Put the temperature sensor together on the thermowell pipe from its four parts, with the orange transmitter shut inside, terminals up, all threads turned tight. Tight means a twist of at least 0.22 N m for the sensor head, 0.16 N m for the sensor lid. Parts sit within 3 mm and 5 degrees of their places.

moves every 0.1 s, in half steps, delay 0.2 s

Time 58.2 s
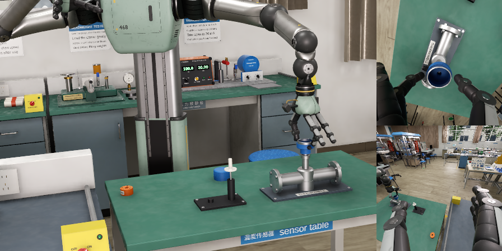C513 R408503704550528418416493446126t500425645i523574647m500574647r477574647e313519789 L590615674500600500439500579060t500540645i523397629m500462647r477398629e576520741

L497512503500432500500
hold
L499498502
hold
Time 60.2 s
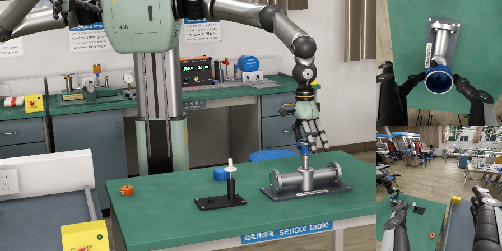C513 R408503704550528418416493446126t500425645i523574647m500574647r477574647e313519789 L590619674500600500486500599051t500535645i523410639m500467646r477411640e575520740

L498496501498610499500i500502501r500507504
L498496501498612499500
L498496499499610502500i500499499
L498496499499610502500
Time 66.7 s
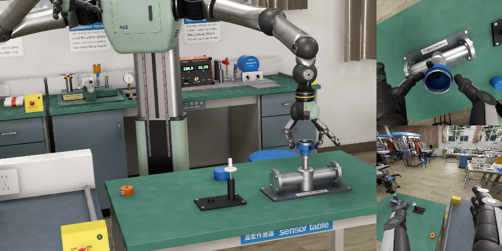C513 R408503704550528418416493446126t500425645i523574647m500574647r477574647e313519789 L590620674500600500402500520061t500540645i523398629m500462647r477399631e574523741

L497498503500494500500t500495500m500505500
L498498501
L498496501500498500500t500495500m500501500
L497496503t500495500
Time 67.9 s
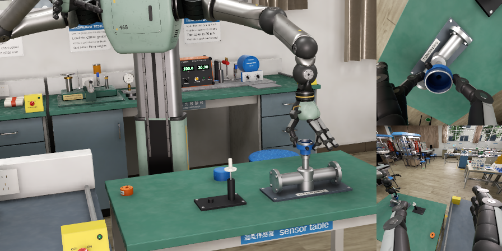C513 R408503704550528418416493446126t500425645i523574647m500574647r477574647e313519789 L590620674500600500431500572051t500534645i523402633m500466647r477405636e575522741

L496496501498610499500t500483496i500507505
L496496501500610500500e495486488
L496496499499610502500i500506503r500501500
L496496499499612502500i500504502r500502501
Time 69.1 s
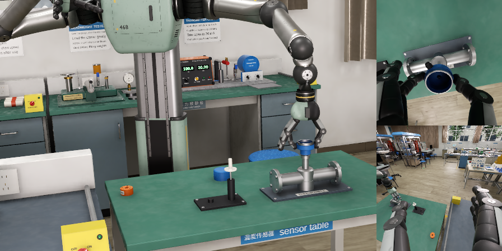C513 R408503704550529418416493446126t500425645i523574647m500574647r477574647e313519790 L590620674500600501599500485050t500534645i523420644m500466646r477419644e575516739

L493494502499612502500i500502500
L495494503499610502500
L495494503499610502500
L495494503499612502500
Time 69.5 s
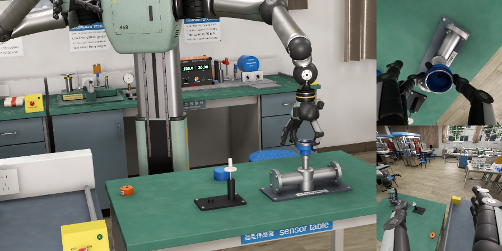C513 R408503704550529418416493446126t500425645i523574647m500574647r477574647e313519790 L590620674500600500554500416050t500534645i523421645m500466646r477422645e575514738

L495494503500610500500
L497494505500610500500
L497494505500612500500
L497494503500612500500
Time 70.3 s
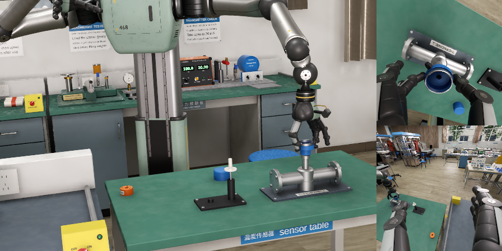C513 R408503704550529418416493446126t500425645i523574647m500574647r477574647e313519790 L590620674500600500412500453050t500534645i523422645m500466646r477423645e574509737

L501492504500524500500
hold
hold
L501492504501502498500t500487497m500517496
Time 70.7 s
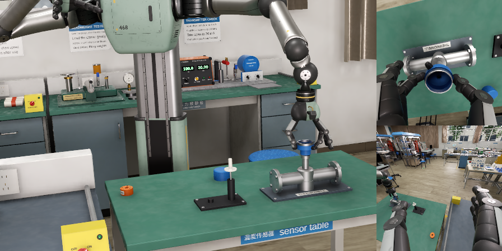C513 R408503704550529418416493446126t500425645i523574647m500574647r477574647e313519789 L589620674499600500400499501050t500534645i523422645m500466646r477423645e574508736

L501492504501504498500t500495499m500506499
Lt500501500m500499500
L501492504498496499500
L501482504498474499500m500499500
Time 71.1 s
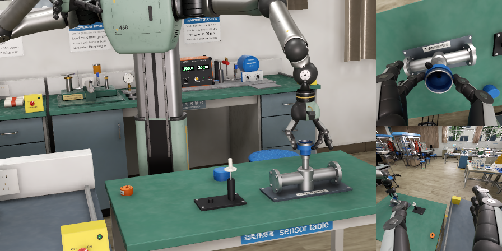C513 R408503704550528418416493446126t500425645i523574647m500574647r477574647e313519789 L589620674500600501400500504051t500535645i523422645m500466647r477423645e573508736

L499474504500446500500t500500499m500499500
L499478504500418500500t500503500i500497499m500497500r500497499
L497486503500396500500
L497494503500386500500i500489494r500488493
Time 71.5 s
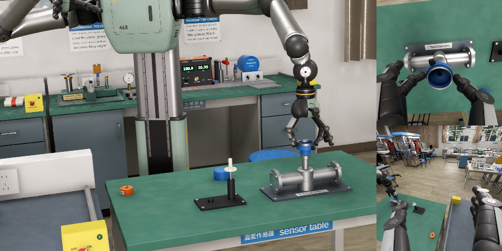C513 R408503704550528418416493446126t500425645i523574647m500574647r477574647e313519789 L590617674500600500401500484054t500537645i523422645m500465647r477423645e575507738

L498496501501382498500i500486492r500487492
L497498503500384500500i500486492r500486492
L495498503500384500500i500489493r500487491
L497498503500384500500i500491493r500490492e496504493
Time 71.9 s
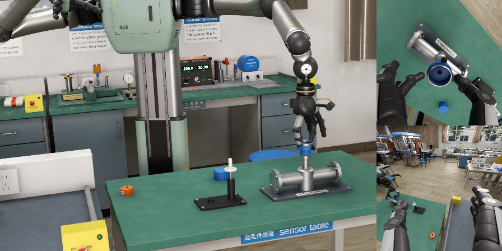C513 R408503704550529418416493446126t500425645i523574647m500574647r477574647e313519789 L590616674500600500445500417060t500540645i523413640m500462647r477413640e576509739

L495498503500384500500i500493494r500493494
L496496501500384500500
L497498503501384498500i500497498
L497498503501386498500
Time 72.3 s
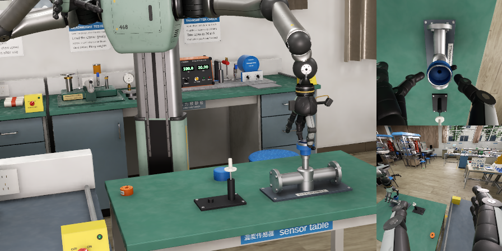C513 R408503704550528418416493446126t500425645i523574647m500574647r477574647e313519790 L589616674500600500528500404060t500540645i523401632m500462647r477400631e576511739

L497498503500384500500
L499498502500384500500
L498498501500386500500
L497498503500384500500
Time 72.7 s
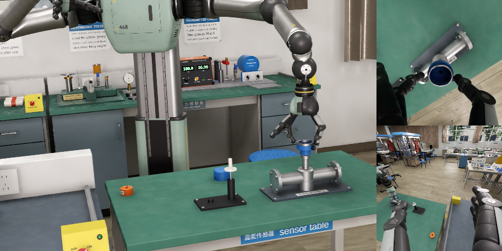C513 R408503704550528418416493446126t500425645i523574647m500574647r477574647e313519790 L589616674500600500592500461060t500540645i523397629m500462647r477398630e576514740

L498496501500382500500
L499496502501384498500
L497498503500386500500e497506495
L497498503500384500500
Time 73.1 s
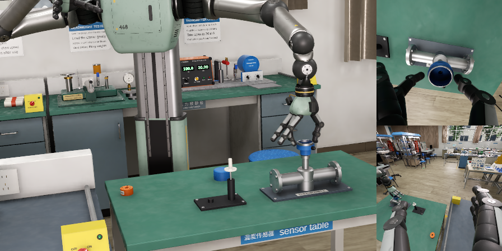C513 R408503704550528418416493446126t500425645i523574647m500574647r477574647e313519790 L589616674500600500589500545060t500540645i523398629m500462647r477398630e576516741

L499496502500384500500
L499498504500384500500
L499500504501386498500
L499502504501386498500
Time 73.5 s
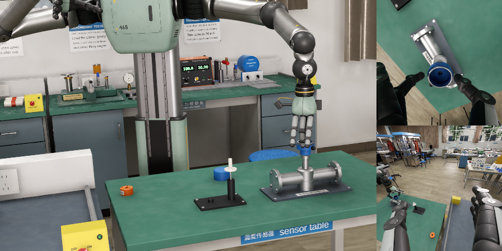C513 R408503704550528418416493446126t500425645i523574647m500574647r477574647e313519789 L590616674500600500512500599060t500540645i523398629m500462647r477398630e576519741

L497506503500384500500
L499514504500386500500e491512494
L501522504500392500500
L499516504500432500500
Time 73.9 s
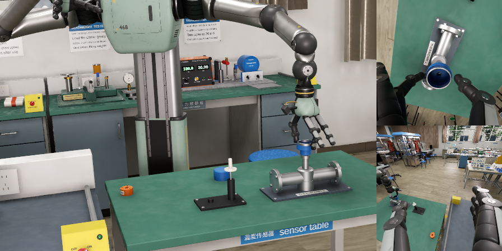C513 R408503704550528418416493446126t500425645i523574647m500574647r477574647e313519789 L589617674500600500440500580060t500540645i523398629m500462647r477398630e575521741

Lm500501500
L499498504500496500500
hold
hold
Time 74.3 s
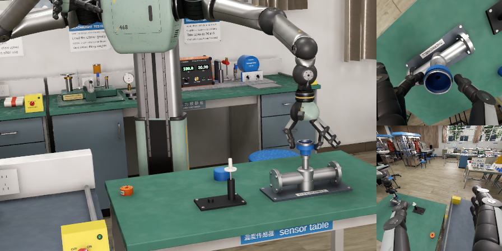C513 R408503704550529418416493446126t500425645i523574647m500574647r477574647e313519789 L590620674500600500409500540061t500540645i523398629m500461647r477398630e574523740

L497496503m500501500
hold
L499496504500498500500t500497500m500504500
L499496504500494500500t500495500m500505500
L497496503500494500500m500505500
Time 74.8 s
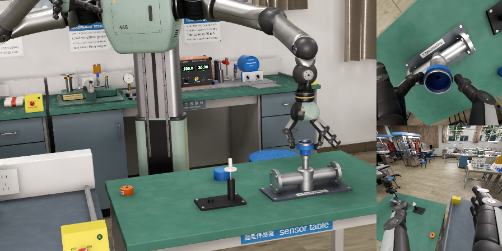C513 R408503704550528418416493446126t500425645i523574647m500574647r477574647e313519789 L590620674500600500408500540061t500540645i523398629m500461647r477398630e574523740

Lt500495500m500505500
Lt500495500
Lt500494500m500501500
L499498504500512500500t500493498m500511498
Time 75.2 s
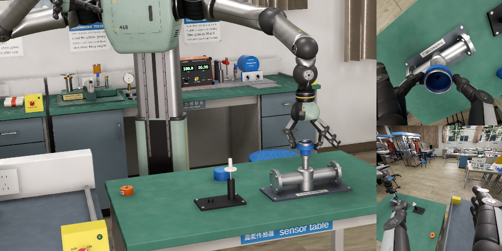C513 R408503704550528418416493446126t500425645i523574647m500574647r477574647e313519789 L590620674499600500407499537055t500535645i523398629m500463647r477398630e574523740

L499498504500534500500t500482495i500503502m500531492r500505504
L499496502498560499500t500471489i500506505m500547481r500506505
L499496502498586499500t500468487i500506505m500549478r500506505
L499496502498604499500t500466486i500506505m500550477r500506505
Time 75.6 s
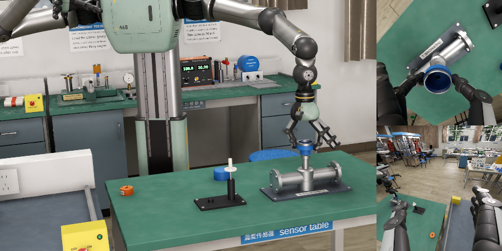C513 R408503704550528418416493446126t500425645i523574647m500574647r477574647e313519789 L590620674500600501415499553050t500533645i523400631m500464647r477400631e574523740

L499496502500606500500t500466487i500506505m500549478r500507505
L500494500500608500500i500507505r500507505
L498494499498610501500i500506504r500507504
L498494499498606501500r500507504e500484494
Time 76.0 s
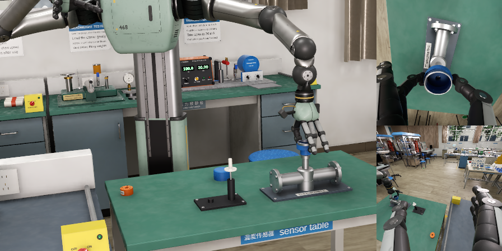C513 R408503704550528418416493446126t500425645i523574647m500574647r477574647e313519789 L589620674500600501475499597049t500532645i523406637m500466646r477408637e574521740

L499494498498608501500i500504502r500507504
L497494497498608499500i500504502r500507504
L497494497498610499500i500504502r500506503
L495494497498610501500i500505503
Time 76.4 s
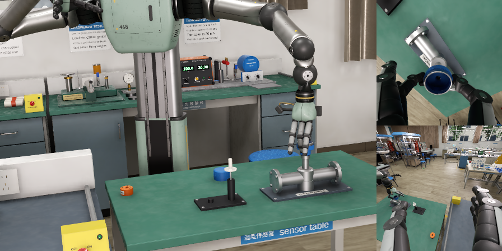C513 R408503704550528418416493446126t500425645i523574647m500574647r477574647e313519789 L590620675500600501553499585049t500532645i523413641m500466646r477416642e575519740

L495494497498608501500
L493494496498610501500i500504502r500502501
L492492498499610502500
L492492498499610502500
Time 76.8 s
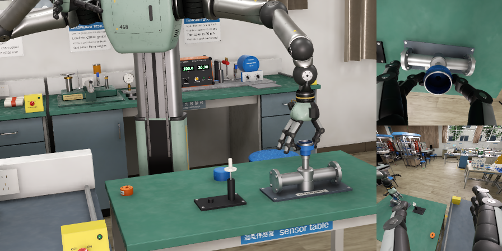C513 R408503704550528418416493446126t500425645i523574647m500574647r477574647e313519789 L590621675501600501598499520049t500532645i523418644m500466646r477421644e575517739

L490494497499608502500e494488492
L490492499499608502500i500501500e494484490
L489492501499608504500
L489492501499608504500
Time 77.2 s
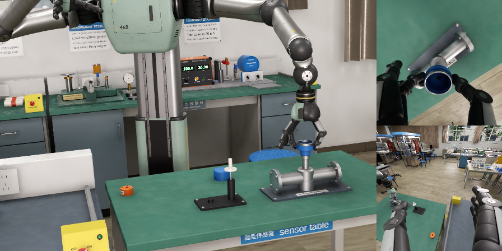C513 R408503704550529418416493446126t500425645i523574647m500574647r477574647e313519790 L591621675501600501581500441049t500532645i523420645m500466646r477422645e575515739

L491492502499610502500i500501500
L491492504500610500500
L491492504502610501500
L493492504501610502500
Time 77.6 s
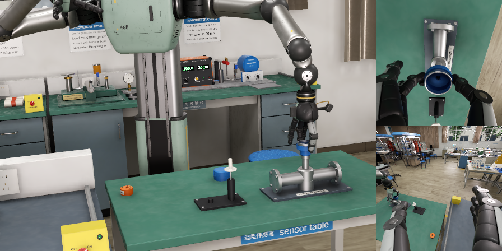C513 R408503704550529418416493446126t500425645i523574647m500574647r477574647e313519790 L590621674500600500513500401049t500532645i523422645m500466646r477422645e575512738

L492492506501608502500
L494492507500596500500
L494492507500578500500e495500495
L496492507502562501500e493508494
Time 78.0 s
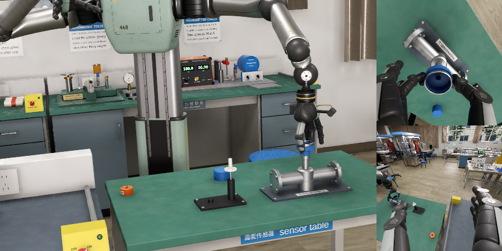C513 R408503704550529418416493446126t500425645i523574647m500574647r477574647e313519790 L590621673500600500431500427049t500532645i523422645m500466647r477422645e574510737

L498492508502550501500e493504494
L498492508500542500500e495496495
L498492508500534500500
L498492508500522500500
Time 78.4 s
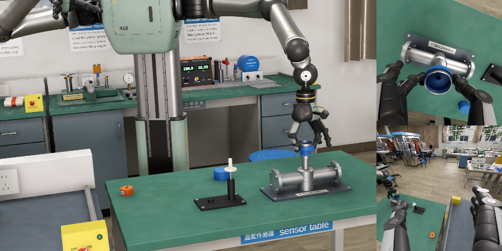C513 R408503704550529418416493446126t500425645i523574647m500574647r477574647e313519789 L589621673500600500408500460049t500532645i523422645m500466647r477422645e574510737

L500492508500510500500
L500492508
hold
hold
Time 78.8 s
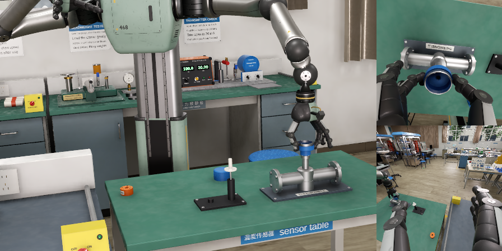C513 R408503704550529418416493446126t500425645i523574647m500574647r477574647e313519790 L589621673499600500404499470049t500532645i523422645m500466647r477422645e574510737

L500492508501534498500
L500492508500564500500
L502492509500550500500
hold
L502492507
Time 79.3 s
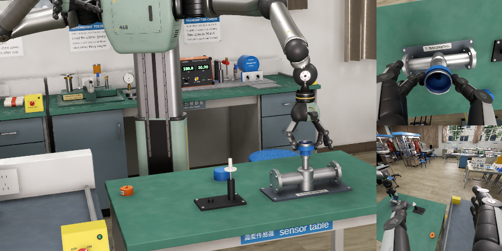C513 R408503704550529418416494446126t500425645i523574647m500574647r477574647e313519790 L589621674499600500400499498049t500532645i523422645m500466647r477422645e574509737

hold
L502492507501500498500t500474492m500539486
L502492507501502498500t500491498m500514497
L502492507500506500500t500501500m500500501
L502492507m500499500
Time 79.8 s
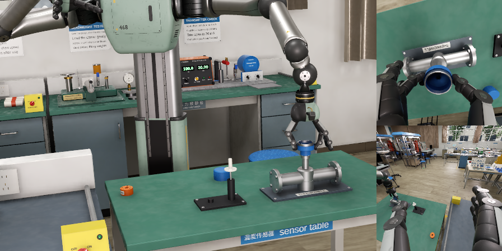C513 R408503704550529418416493446126t500425645i523574647m500574647r477574647e313519790 L589621674500600500400500503050t500533645i523422645m500466647r477422645e573509736

L502490507500494500500
L500482506501464498500t500499499m500499499
L499476504501432498500t500501500m500497500
L499478504500410500500t500502500m500496500
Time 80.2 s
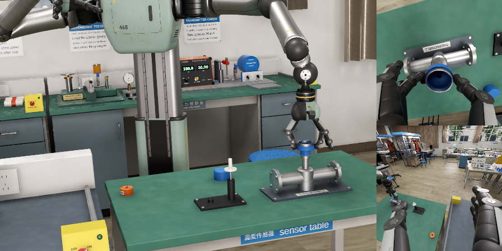C513 R408503704550528418416493446126t500425645i523574647m500574647r477574647e313519789 L590620674499600500400499500055t500536645i523422645m500464647r477422645e574508737

L499484504500396500500t500502500m500496500
L497492503500394500500i500497499r500497499
L495496503500394500500t500502500i500488494m500501500r500487493
L497498503500392500500i500486492r500486492
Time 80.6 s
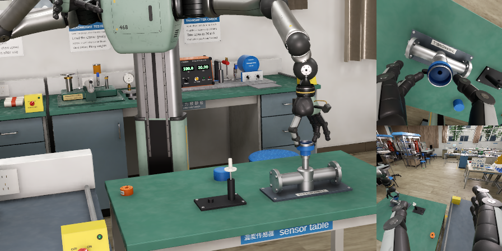C513 R408503704550528418416493446126t500425645i523574647m500574647r477574647e313519789 L590616674500600500422500437060t500538645i523422645m500460647r477422645e575509739

L497498503500394500500i500486492r500487491
L497498503501394498500i500487491r500488491
L497496503501396498500i500490492r500489492
L496496501500392500500e495504495
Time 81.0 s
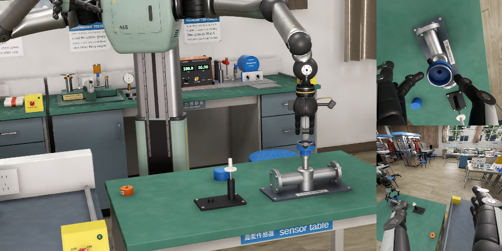C513 R408503704550528418416493446126t500425645i523574647m500574647r477574647e313519789 L590616674500600500501500400061t500540645i523404635m500461647r477406636e576512740

L498498501500392500500r500496497
L496502501500396500500i500493494
L497508503500394500500
L497516503501392498500i500496496
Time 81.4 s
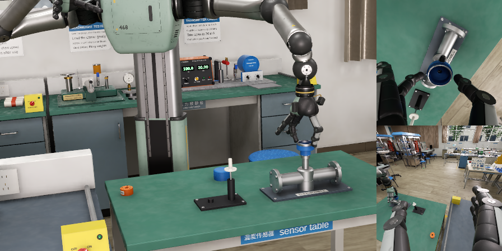C513 R408503704550528418416493446126t500425645i523574647m500574647r477574647e313519789 L589616674500600500565500424061t500539645i523403634m500461647r477398629e576513740

L498520501501402498500
L498512501500438500500
L499502504
hold
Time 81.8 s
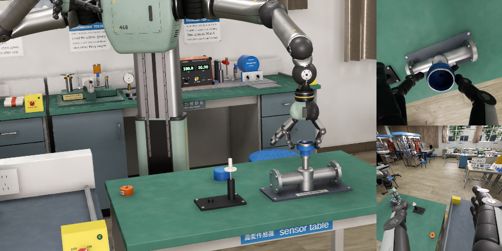C513 R408503704550529418416493446126t500425645i523574647m500574647r477574647e313519789 L589620674500600501600500491061t500540645i523398630m500461647r477398629e574517739

hold
L499496504500496500500t500498500m500502500
L498496501500492500500t500495500m500505500
L498498501
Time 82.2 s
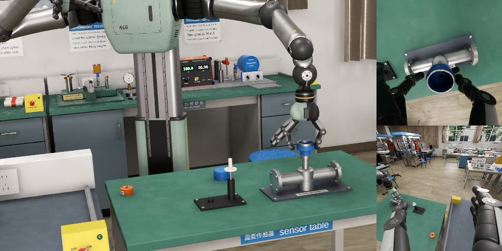C513 R408503704550528418416493446126t500425645i523574647m500574647r477574647e313519789 L589620674500600500600500493061t500540645i523398629m500461647r477398629e575517739

Lt500500499m500505500
Lt500501500m500505500
L497496503498506499500m500506500
L497496503498534499500m500501499
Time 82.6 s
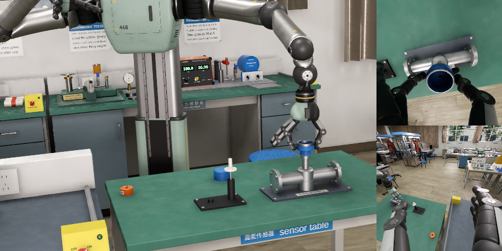C513 R408503704550528418416493446126t500425645i523574647m500574647r477574647e313519789 L589620674500600501600500496055t500539645i523398629m500466647r477398629e574518739

L499496504500562500500t500486498i500502502m500518495r500501501
L501498504500566500500t500473493i500504504m500535486r500504504
L499498502500562500500t500464488i500506505m500546477r500507506
L499496504500554500500i500506505r500507506
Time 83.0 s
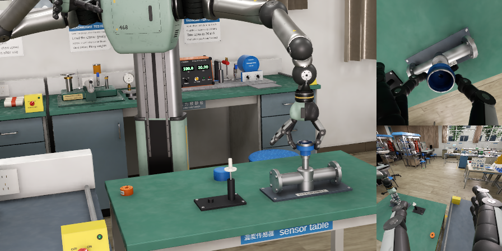C513 R408503704550528418416493446126t500425645i523574647m500574647r477574647e313519789 L589620674500600500594500466051t500538645i523399630m500469646r477398630e575517739

L499496504500546500500t500466489i500506505m500547477r500507505
L497496503500538500500i500507505r500507505
L497496503500532500500i500507505
L498496501498518499500i500506504r500506504
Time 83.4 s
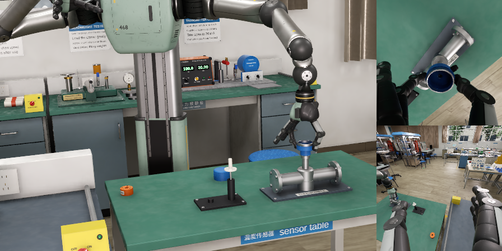C513 R408503704550529418416493446126t500425645i523574647m500574647r477574647e313519789 L589621674500600501575501434049t500536644i523405636m500469646r477407637e575516739

Li500506504r500505503
hold
Li500504502r500503502
Li500502501r500503502
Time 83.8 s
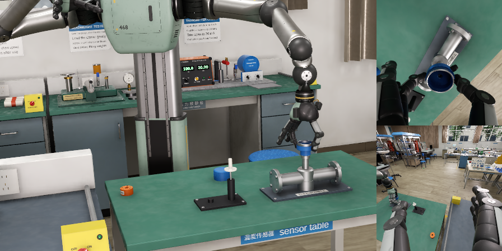C513 R408503704550528418416493446126t500425645i523574647m500574647r477574647e313519789 L589621674500600500567500426049t500536644i523414642m500469646r477414641e575516739

hold
Li500502501r500501500
L498494501
L498494501500502500500
Li500502501r500502501
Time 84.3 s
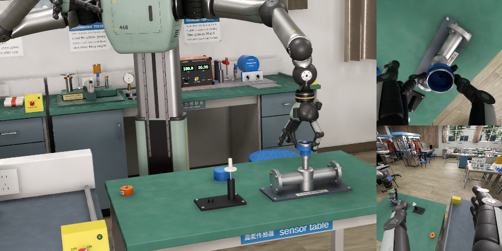C513 R408503704550528418416493446126t500425645i523574647m500574647r477574647e313519789 L589621674500600500567500426049t500536644i523416643m500469646r477417643e575516739

Lm500548477r500504502
hold
L498494501500514500500e493492494
L498494501500534500500
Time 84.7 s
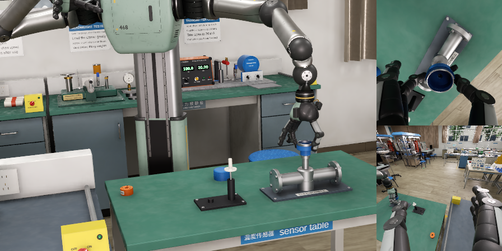C513 R408503704550528418416493446126t500425645i523574647m500574647r477574647e313519789 L589621674500600501567501426049t500536644i523418644m500469646r477419644e575516739

L498494501498536499500
L497496503498522499500i500501500r500502500
hold
hold
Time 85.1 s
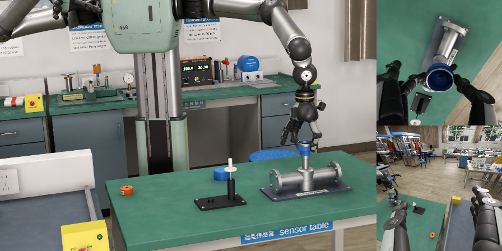C513 R408503704550529418416493446126t500425645i523574647m500574647r477574647e313519789 L589621674500600500553500415049t500536644i523419644m500469646r477420644e575515738

Li500503501r500501500
hold
L499494504
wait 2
L499494504500498500500t500482496m500527492
L499494504500496500500t500501500m500501500
Lm500500501
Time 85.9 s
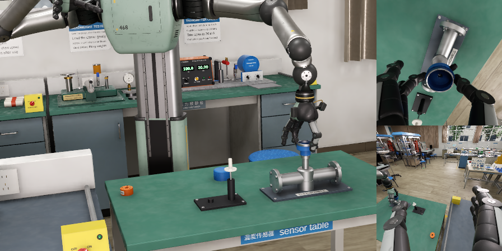C513 R408503704550529418416493446126t500425645i523574647m500574647r477574647e313519789 L589621674499600500552501414049t500536644i523422645m500469646r477423645e575514739

Lm500500499
Lt500500499m500500499
L499494504t500501500i500498499m500499500r500498499
L497472503t500503500i500497499m500496500r500497499
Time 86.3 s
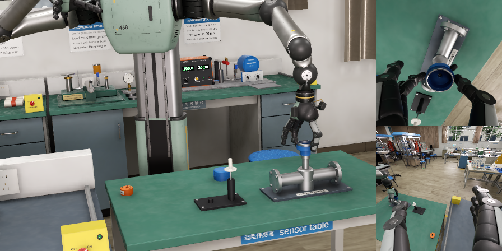C513 R408503704550528418416493446126t500425645i523574647m500574647r477574647e313519789 L589620674499600500554501416054t500538645i523422645m500466647r477423645e575514739

L495448503499502498500t500504500m500496500
L479432501490510491500t500503500i500497498r500497499
L459428497479518486500t500501500i500488493r500489494
L442438493472524482500t500498500i500485491r500483490
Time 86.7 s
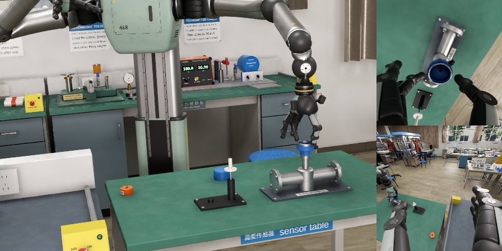C513 R408503704550529418416493446126t500425645i523574647m500574647r477574647e313519789 L588611674502600497550496414061t500542644i523419644m500463647r477420644e579510743

L426456488470528480500i500484490r500484490
L406470481476534483500i500489492r500488491
L395480476485538488500i500493494r500493494
L385490473492542492500r500495496
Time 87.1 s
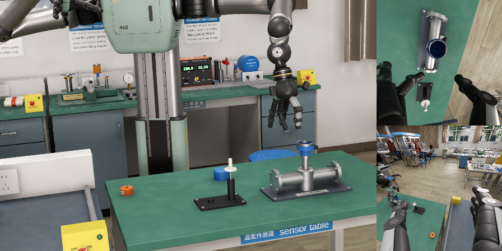C513 R408503705550528418416493446126t500425645i523574647m500574647r477574647e313519789 L573601670513596475530473409061t500540644i523401633m500462646r477403633e585507753

L389500474501540496500i500496496e467498446
L395510474513540499500i500498498e451496427
L403516474524536502500
L415524477533530507500
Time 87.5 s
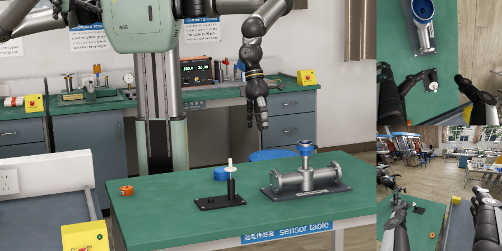C513 R408503704550528418416494446126t500425645i523574647m500574647r477574647e313519789 L551600664510595471503471404060t500540644i523402633m500462646r477397629e581507747

L425532480535526507500i500495495
L434544482529520506500
L444554485522516504500
L467550493510510501500
